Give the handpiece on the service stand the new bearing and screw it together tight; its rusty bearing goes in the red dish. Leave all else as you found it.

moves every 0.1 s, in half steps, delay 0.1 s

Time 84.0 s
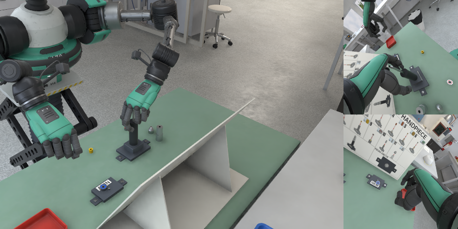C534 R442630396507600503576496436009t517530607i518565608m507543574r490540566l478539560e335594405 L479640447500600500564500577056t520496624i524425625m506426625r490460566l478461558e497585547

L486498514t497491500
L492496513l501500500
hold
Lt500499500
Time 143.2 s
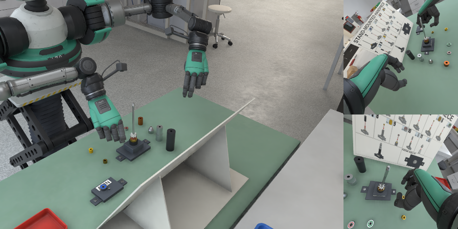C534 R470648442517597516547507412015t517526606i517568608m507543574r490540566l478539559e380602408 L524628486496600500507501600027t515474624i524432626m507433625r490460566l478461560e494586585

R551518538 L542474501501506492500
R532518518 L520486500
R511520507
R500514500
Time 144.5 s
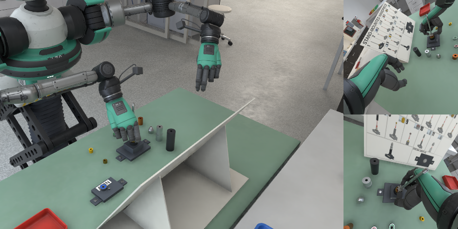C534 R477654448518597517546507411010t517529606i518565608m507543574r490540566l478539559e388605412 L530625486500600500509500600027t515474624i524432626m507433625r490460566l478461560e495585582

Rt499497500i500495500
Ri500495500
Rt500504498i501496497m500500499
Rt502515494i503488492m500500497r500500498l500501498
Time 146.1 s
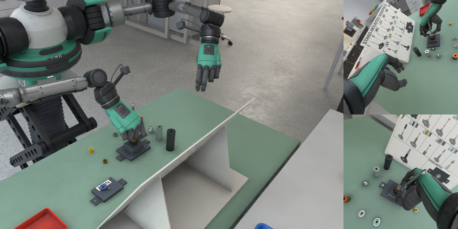C534 R477653447505597524585508448005t519532607i518561610m507543564r490541557l479541552e378603407 L530625486500600500509500600027t515474624i524432626m507433625r490460566l478461560e495585582

R504486501502420498500
R504486501502424498500t502524483i506475479m500501500r500501499
R502484502502450498500
R500482500
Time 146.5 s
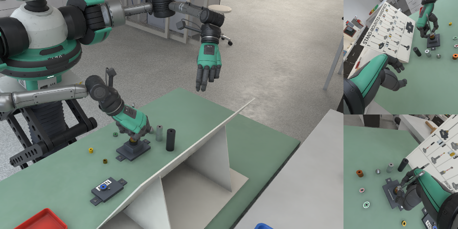C534 R477652448491597523599507508006t517532608i518560610m507545563r490542556l478542551e378604407 L530625486500600500509500600027t515474624i524432626m507433625r490460566l478461560e495585582

R500482500
R500484500
hold
R500486498
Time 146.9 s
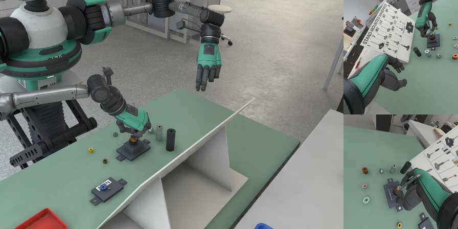C534 R477650448491597523599507511006t517532608i518560610m507545563r490542556l478542551e378604407 L530624486500600500509500600027t515474624i524432626m507433625r490460566l478461560e495585582

hold
hold
R500504500t503519488i505480486
R500508500t501507496i502492496
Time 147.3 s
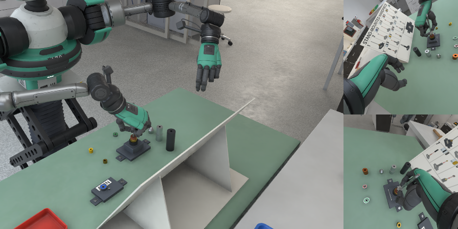C534 R477649448491597523599507511006t517532608i518560610m507545563r490542556l478542551e378603407 L530625486500600500509500600027t515474624i524432626m507433625r490460566l478461560e495585582

Rt500499500i500501500
hold
Rt499498500i499503500
Rt500497500i500503500
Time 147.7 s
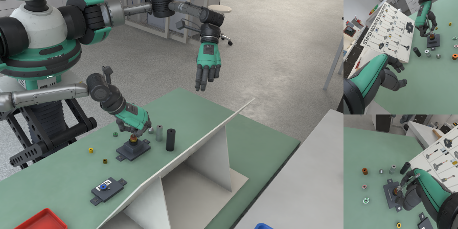C534 R477649447491597523599506511007t517531608i518561610m507545563r490542556l478542551e378604407 L529625486500600500509500600027t515474624i524432626m507433625r490460566l478461560e495585582

Rt499494500i499507500m500499502r500499501l500499501
Rt499492499i499507499m500499505r500497503l500500503
R498504500499500494500t500495499m500498507r500499506l501498505
R498504500499500488500t501500499i500501498m500499507r500499505l500499503
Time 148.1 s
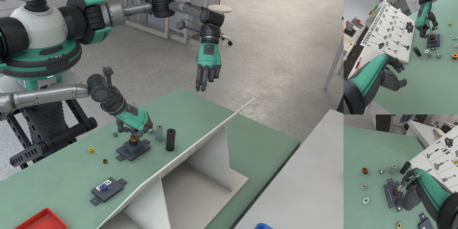C534 R477650447491597523599507511016t516525607i517568609m507544565r490541557l478541552e378604407 L530625486500600500509500600027t515474624i524432626m507433625r490460566l478461560e495585582

R498504500500500486500m499500506l501498504
R498504500501500488500r500500502
R498502500499500492500t500501500r500500502l501499503
Rm500500501r500500502l500500502
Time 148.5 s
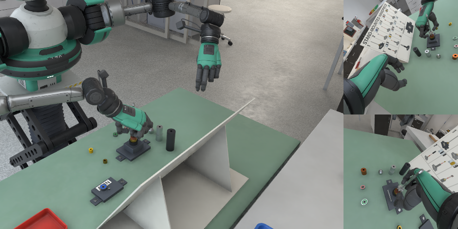C534 R478651447500598522599498511017t517525606i517569607m506543573r490540563l479539557e374606406 L529625486500600500509500600027t515474624i524432626m507433625r490460566l478461560e495585582

Rr500500502
R500500500r500500502
Rt500502500i500498500
R500500500500498500500t500505500i500495500
hold
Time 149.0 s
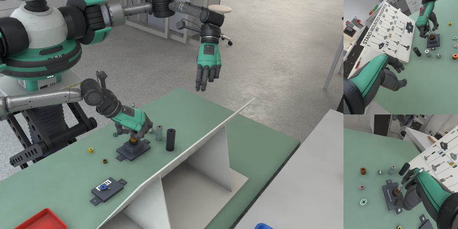C534 R478651447501598522599496511015t517525607i517568607m506543574r490540566l479539559e373606406 L530625486500600500509500600027t515474624i524432626m507433625r490460566l478461560e495585582

R500500502500498500500i500495500
Rt500498500i501495500
Rt500497500i501495500
Ri501495500
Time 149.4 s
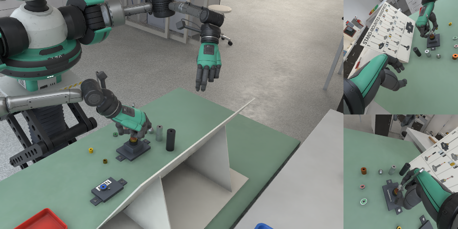C534 R478651447501598522599496512009t517529607i518563608m506543574r490540566l479539559e373606406 L529625486500600500509500600027t515474624i524432626m507433625r490460566l478461560e495585582

Rt500500499i500499500
R498498500t501508497i501494496m500500499r500500499l500500499
Rt501515494i502488492m500500497r500500497l501500497
Rt502518492i503484490
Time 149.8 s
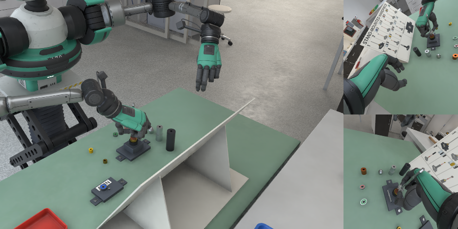C534 R478651448501598522599497512006t518530605i518559607m506543574r490540565l478539559e374606406 L530625486500600500509500600027t515474624i524432626m507433625r490460566l478461560e495585582

Rt501515493m500500497r500500497l501501497
Rt501516493i503484491m500500497r500500497
Rm500500497r500500497l500500498
Rm500500497r500500497l500500498
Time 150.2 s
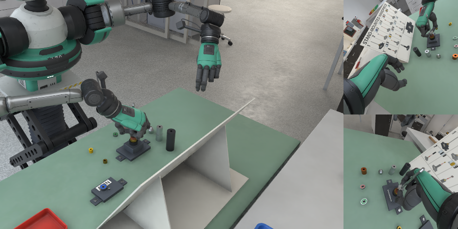C534 R478651447501598522599497512003t518533606i519558607m506543569r490540561l479540555e373606406 L530625486500600500509500600027t515474624i524432626m507433625r490460566l478461560e495585582

Rt501514493i502485492m500500497r500500497l500500498
Rt501509495i501489494m500500497r500501497l500501498
Rt500505497i500493496m500500497l500501498
R502500500i501492496m500500497r500501498l500501498
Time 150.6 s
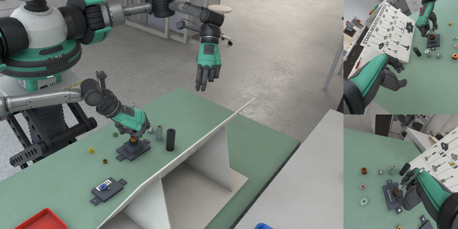C534 R477651448501598522599497512003t518533606i518559608m506543565r490540558l479540553e373606406 L529624486500600500509500600027t515474624i524432626m507433625r490460566l478461560e495585582

Rm500501498r500501499
Rt500507495i502489494l500501499
Rt501509494i503488493m500501499r499502499
Rt501511493i503486492
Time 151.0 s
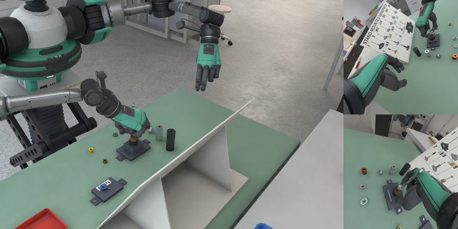C534 R478651447501598522599496512004t518533606i519559608m506544563r490542556l478542551e373606406 L529624486500600500509500600027t515474624i524432626m507433625r490460566l478461560e495585582

R502496502t501514492i503484490
R502490502t501515491i502483489
R502484502500502500500i503484490
R502480502t502516491
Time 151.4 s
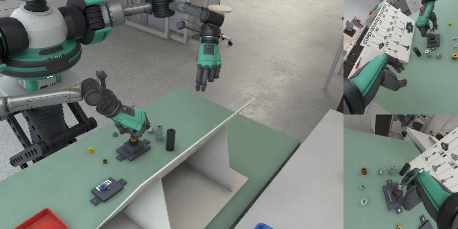C534 R478651448500598522599497512004t518533606i518558607m506545562r490543556l478542551e374606406 L530625486500600500509500600027t515474624i524432626m507433625r490460566l478461560e495585582

R502472502
R502462502
R502452502
R502436502
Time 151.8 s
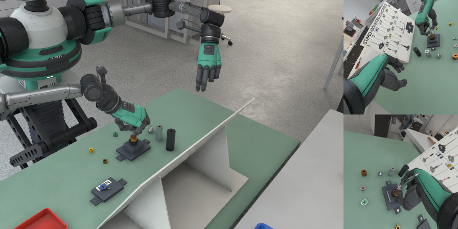C534 R478646447500598522599497511004t517533607i520558608m506545562r490543556l478542551e374604406 L530625486500600500509500600027t515474624i524432626m507433625r490460566l478461560e495585582

R500428502e506468499
R500428502e504468500
R500432502e502472500
R500438502e506476501
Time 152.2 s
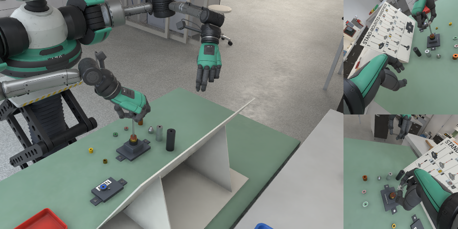C534 R478633448501598522599497512004t517533607i520558608m506545562r490543556l478542551e374598406 L530625486500600500509500600027t515474624i524432626m507433625r490460566l478461560e495584582

R500448502e506480501
R500460502e504486501
R500474502e504490501
Re500494500
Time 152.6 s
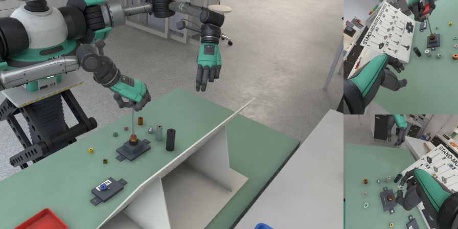C534 R477626448501598522599497512004t517533607i520558608m506545562r490543556l478542551e375596406 L530624486500600500509500600027t515474624i524432626m507433625r490460566l478461560e495585582

hold
hold
R500490500
R500486500
R500484502
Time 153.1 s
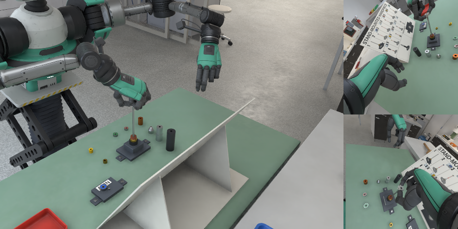C534 R478625448501598522599497512004t517533607i520558608m506545562r490543556l478542551e375595406 L530625486500600500509500600027t515474624i524432626m507433625r490460566l478461560e495585582

R500484502
R500486500
R500492500
R500492500
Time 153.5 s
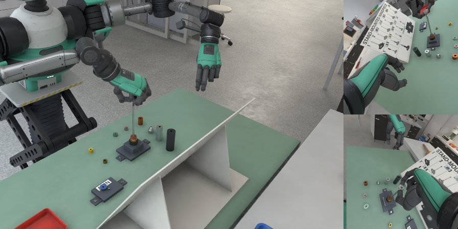C534 R478622448501598522599496512003t518534606i520558608m506545562r490543556l478542551e376594406 L530625486500600500509500600027t515474624i524432626m507433625r490460566l478461560e495585582

R498492498
R498502500t502513493i502485491
Rt501508495i501489493r500501499
Rt501505497i501492495m500501499
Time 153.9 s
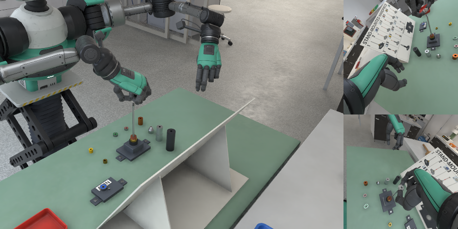C534 R478622448501598522599497512003t518534606i518558608m506545562r490543556l478542551e376594406 L529625486500600500509500600027t515474624i524432626m507433625r490460566l478461560e495585582

Rt500505497m500501500
R498498500t500504498i502492496
R492490501500504500500t499503498i501493496
R480482504498508500500t500502499i501494497
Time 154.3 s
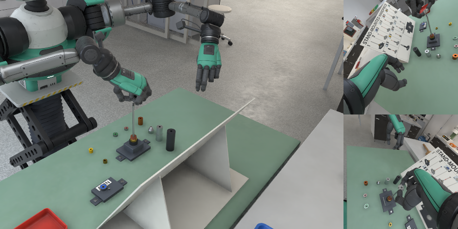C534 R477622448501598522599497511005t518533606i519560608m506546562r490543555l478542551e375594406 L530625486500600500509500600027t515474624i524432626m507433625r490460566l478461560e495585582

R451480514496518500500t500501498
R426488523496526500500t500501499i501495498m500499501r500500501
R420506524496532502500
R430526523496534502500i501494497
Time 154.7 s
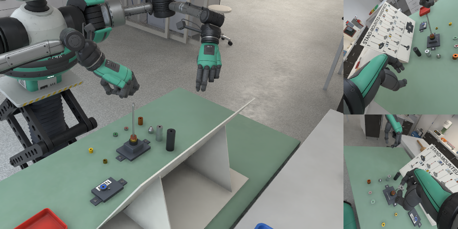C534 R466619451504598519600497496005t518532606i518560608m506545563r490543556l478542551e368591404 L530625486500600500509500600027t515474624i524432626m507433625r490460566l478461560e495585582

R450548516496534502500t500503498
R465566510496534502500i501493497
R477582507494536503500t500504498
R483592508494534503500i501493496e518522502
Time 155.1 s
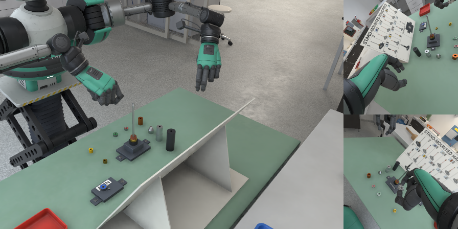C534 R456631454507599515596497471005t518532606i518560608m506545563r490543556l478542551e361592403 L530625486500600500509500600027t515474624i524432626m507433625r490460566l478461560e495585582

R485596508494534503500t500504497m500500499e527528503
R485598506494534503500e533536506
R487596506496534500500i501493497r500500499
R487590506496532500500t500504498
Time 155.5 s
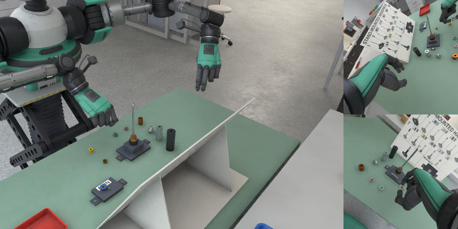C534 R453652455508599509585498448005t518533606i518560608m506545562r490543556l478542551e366598404 L529625486500600500509500600027t515474624i524432626m507433625r490460566l478461560e495584582

R490570503496524500500
R494550503496514500500
R498536502
R498528500t500503499i501494498
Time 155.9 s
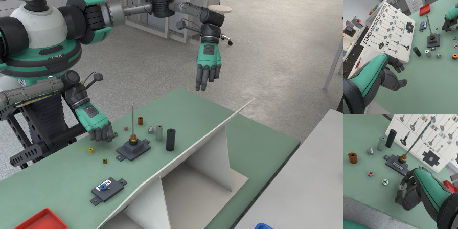C534 R452667456509599506576497435005t518533606i518560608m506545562r490543556l478542551e372608406 L530625486500600500509500600027t515474624i524432626m507433625r490460566l478461560e495584582

R498514500t500501499i500498499
R500504500500498500500t500499500i500501500
Rt500499500
Rt500498500i500501500
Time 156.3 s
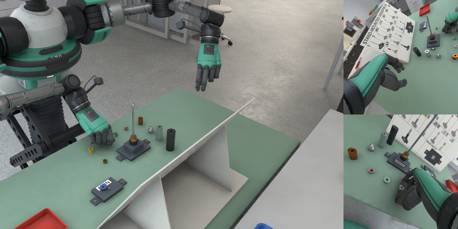C534 R452669456509599506577496436007t518532606i518562609m506545562r490543556l478542551e372608406 L529625486500600500509500600027t515474624i524432626m507433625r490460566l478461560e495584582

Rt500497500i500502499
Rt499494501i499507499m500500502r500499501l500499501
Rt499493500i499507499m500499506r500499502
Rt499496501i499504500m500499508r500498506l501498505
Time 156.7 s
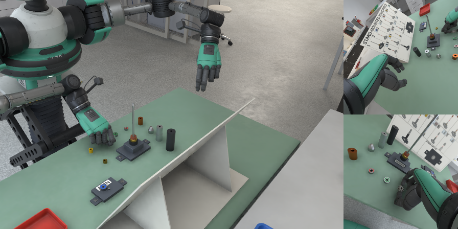C534 R452668456509599506577496436013t518527606i517566608m506545564r490542556l478541551e372608406 L530625486500600500509500600027t515474624i524432626m507433625r490460566l478461560e495584582

R498498500t499498500i500501500m500499507r500499504l501499504
R500484498m500500505r500497504l501499506
R504472498500502500500m500500504r500499506l500499505
R513468492504512500500t500503499i500497499m500500502r500500504l500499503
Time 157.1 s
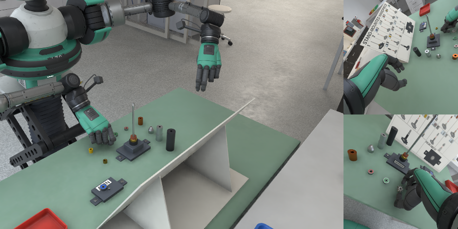C534 R452666456509599506577497436017t517524607i517569608m506543572r490540562l479539557e371608406 L530625486500600500509500600027t515474624i524432626m507433625r490460566l478461560e495584582

R523470487506524497500t500502500i500499500m500500501r500501503l500500502
R528474482508532497500t500502499i500498499l501500500
R532474482510536497500t501500500i500500501
R534474482510536497500
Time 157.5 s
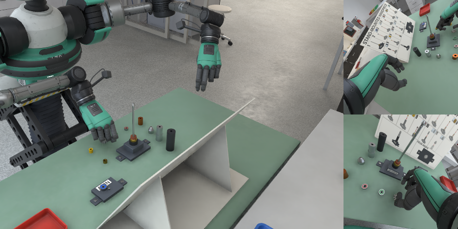C534 R458660452513599509561500420014t517526606i517567607m506543574r490540566l479539559e376606407 L530625486500600500509500600027t515474624i524432626m507433625r490460566l478461560e495584582

R534474480508534497500
R532476480508534497500
R534476482508536497500i500500499
R536476485508534497500
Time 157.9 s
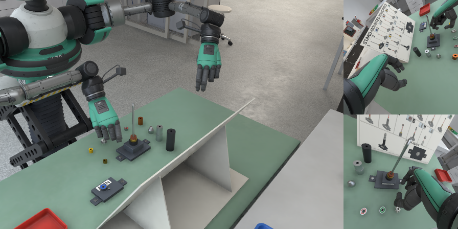C534 R464655449517598512541503409015t518526606i517568608m506543574r490540566l479539559e381606409 L529625486500600500509500600027t515474624i524432626m507433625r490460566l478461560e495584582

R541480489508528497500
R550492498504518498500
R553504507
R537516507
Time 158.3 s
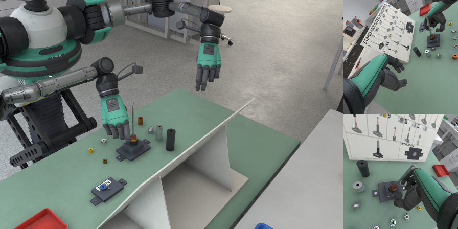C534 R474652447521597512525507403015t518526606i517568607m506543574r490540566l479539559e389606412 L529625486500600500509500600027t515474624i524432626m507433625r490460566l478461560e495584582

R515520504
R502514502
R498506500
hold
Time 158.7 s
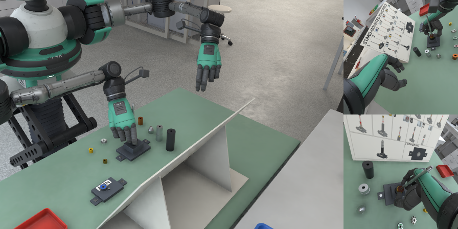C534 R477656448521597512525507403015t518526606i517568607m506543574r490540566l479539559e393607415 L529625486500600500509500600027t515474624i524432626m507433625r490460566l478461560e495584582

hold
R500500498500498500500t500502500i500498500
Rt500505500i501495500
hold
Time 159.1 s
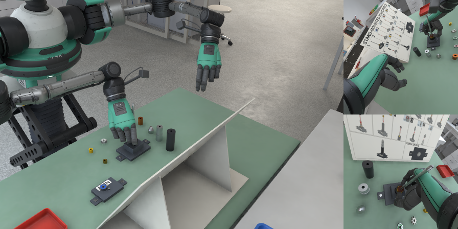C534 R477656448521597512526507404013t518527606i517567607m506543574r490540566l479539559e393607415 L530625486500600500509500600027t515474624i524432626m507433625r490460566l478461560e495584582

R500498500i501495500
Rt499497500i500495500
Ri500495500
Rt500499500i499500500
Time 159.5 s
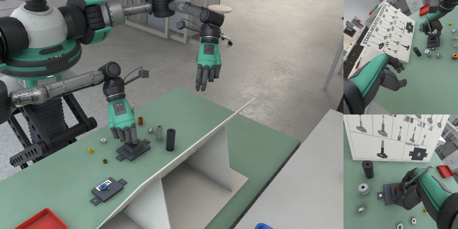C534 R477656447521597512526507404009t517528606i518561608m506543574r490540566l479539559e393607415 L530625486500600500509500600027t515474624i524432626m507433625r490460566l478461560e495584582

Rt501511496i502492495m500500499r500500499l500500499
Rt503521491i504483489m500500497r500500497l500500498
Rt503522489i505481487l500500497
Ri504480486m500500497r500500497
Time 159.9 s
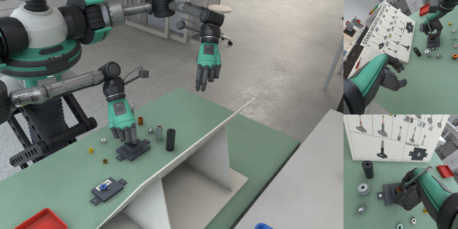C534 R477656447521597512526507404006t517531606i518560608m506543571r490540564l479539557e393607415 L529624486500600500509500600027t515474624i524432626m507433625r490460566l478461560e495584582

Rt503524486i505477484m500500497r500500497l501501497
Rt503526484i506475481m500500497r500500497
R500500500500494500500m500500497r500500497l501501498
R502498500500462502500m500500497r500500497l500500498
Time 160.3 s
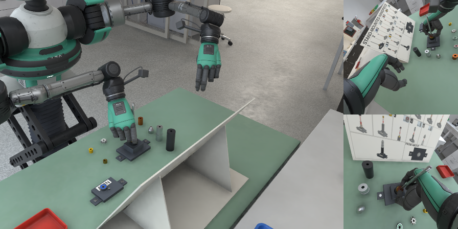C534 R477655448521597513527507404005t518532607i518561608m506543568r490540560l479540554e392607414 L529625486500600500509500600027t515474624i524432626m507433625r490460566l478461560e495584582

R504494498500426502500m500500497l500500498
R504490498502408500500
R504488498502404500500m500501498r500501498l500501499
R504486500502402498500
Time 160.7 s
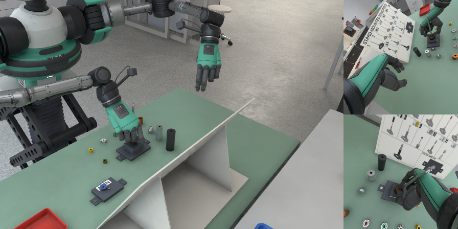C534 R477655447508597523577508437005t518532608i518560609m506544564r491540558l479540552e381605408 L529625486500600500509500600027t515474624i524432626m507433625r490460566l478461560e495584582

R504484500502402498500
R502482500502404498500t503526481m500501499r499501499l500501499
R502484502502410498500
R502482502502442498500
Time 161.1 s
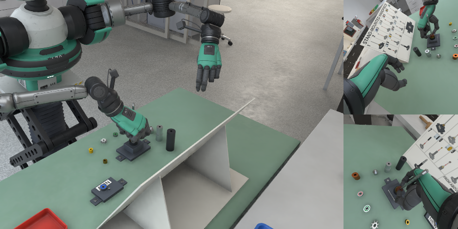C534 R477654447493597524599508494006t518532608i518560608m506545563r490541556l478542551e377604407 L530625486500600500509500600027t515474624i524432626m507433625r490460566l478461560e495584582

R500482502r500502499
R498484500500498498500
R498486500
R498488500
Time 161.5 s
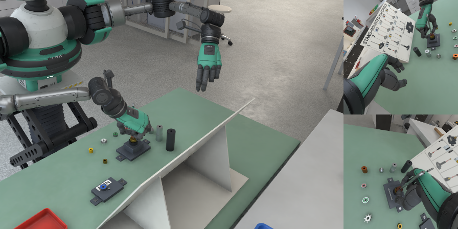C534 R478652447490597522599507511006t518531609i518559608m506545563r490543556l478542551e378605407 L530625486500600500509500600027t515474624i524432626m507433625r490460566l478461560e495584582

hold
Rt502526479
hold
R498492500t501523485i504481487
R498496500t500508496i501493497
R498502500t500499500i500501500
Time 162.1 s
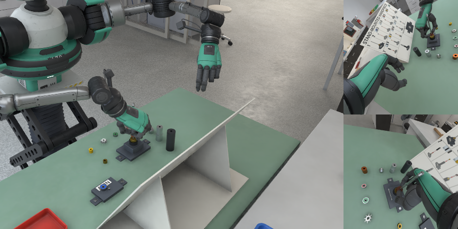C534 R478652447491597522599507511006t518532609i518559609m506545563r490543556l478542551e378604407 L530625486500600500509500600027t515474624i524432626m507433625r490460566l478461560e495584582

Rt501498500
Rt501497500i500502500
Rt500497500i499503500
Rt499495500i499506500m500499502r500499501l500499501
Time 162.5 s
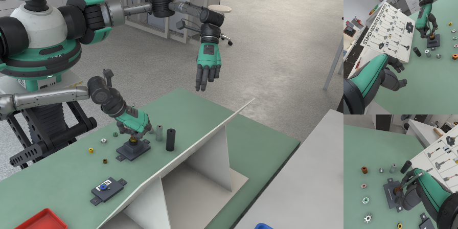C534 R478652447491597522599507511008t519530609i518560608m506545563r490543556l478542551e378605407 L529625486500600500509500600027t515474624i524432626m507433625r490460566l478461560e495584582

Rt499496499i499507499m500499505r500499502
Rt499498498m500498507r500498506l500498505
R498504500499500494500t499500498i500502500m500499507r500499504l500499504
R498508500499500488500m500500506r500497504l501498504
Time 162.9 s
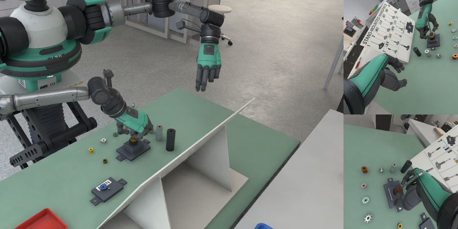C534 R477652447491597522599507511015t518525608i517568608m506544568r490542558l478540553e378605407 L530625486500600500509500600027t515474624i524432626m507433625r490460566l478461560e495584582

R498512500500500486500r500498503l501499503
R498510502500500486500r500499503
Rm500500501l500500502
R500502500r500500502
